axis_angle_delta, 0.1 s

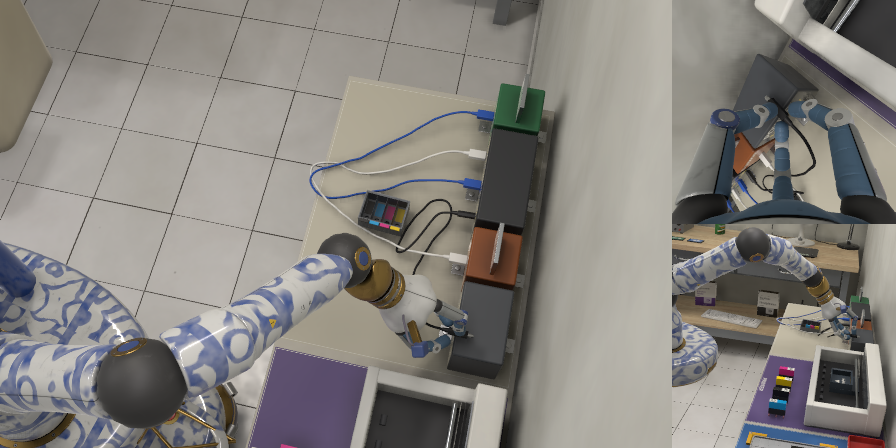R 607 348 101, 62 12 -78, -76 -17 -63, 17, tips 0 -17 145, 15 6 145, -15 5 145. Base. Camera 649 -55 1303, -21 37 -90, 91 41 -4

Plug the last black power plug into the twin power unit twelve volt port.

position: 0.0 0.0 -0.4; rotation: -0.26 0.96 -0.05 0.6; gripper: 0.0; thumb: 0.0 1.1 -0.5; index: 0.0 -0.1 0.0; middle: 0.0 0.0 0.0
base: 0.0 0.0 0.0
